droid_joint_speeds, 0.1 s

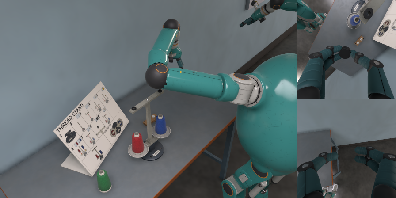R joints 102 95 -73 117 83 -58 131, 541 -295 434, 69 14 -70, 21 -98 0, 37, tips 0 -28 129, 12 26 130, -12 26 130. L joints 97 93 -62 115 -68 99 100, 377 324 388, 1 -1 -100, 61 79 0, 18, tips 0 16 144, 12 -19 146, -12 -19 146. Torso joints 472. Base. Camera -557 922 1088, 71 -35 -61, -48 -88 -5

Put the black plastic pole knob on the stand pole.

[0.00, 0.00, 0.00, 0.00, 0.00, 0.00, 0.01, 0.71, 0.000, 0.000, 0.000, 0.000, 0.000, 0.000, 0.000, 0.000, 0.000, -0.19, 0.64, 0.02, -0.11, 0.06, -0.01, 0.04, 0.97, 0.000, 0.000, 0.000, 0.000, 0.000, 0.000, 0.000, 0.000, 0.000, 0.000, 0.000, 0.000, 0.00]
